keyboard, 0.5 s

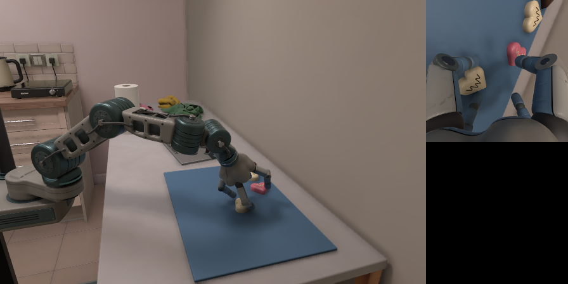R 123 458 785, 45 82 36, 90 -41 -19, 96, tips 0 -57 157, 57 0 158, 0 57 158, -57 0 158. Base. Camera 517, 0 35 94, 100 -1 0

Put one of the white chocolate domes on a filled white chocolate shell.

> f9 s1 x9 thumb 0 5 0 index -7 0 -1 middle 0 -7 -1 ring 7 0 -1
